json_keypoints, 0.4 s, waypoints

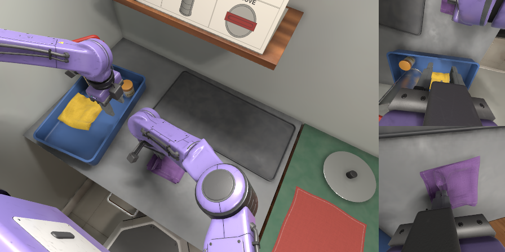R 409 129 26, 2 -18 -98, 10 -98 18, 3. L 419 306 186, 0 0 -100, -99 -13 0, 44. Base. Camera 219 -79 798, 40 22 -89, 55 -84 4
{"right": {"points": [407.4, 150.5, 144.3, 408.3, 140.5, 24.2, 410.6, 118.1, 28.3]}, "left": {"points": [419.4, 305.7, 306.1, 387.2, 301.5, 186.3, 450.5, 309.8, 186.0]}, "base": [0.0, 0.0, 0.000]}

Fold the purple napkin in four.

{"right": {"points": [406.8, 152.9, 145.1, 405.8, 160.5, 23.0, 410.7, 113.3, 29.4]}, "left": {"points": [419.4, 305.2, 306.3, 387.2, 301.0, 186.5, 450.6, 309.2, 186.2]}, "base": [0.2, 0.0, -0.001]}
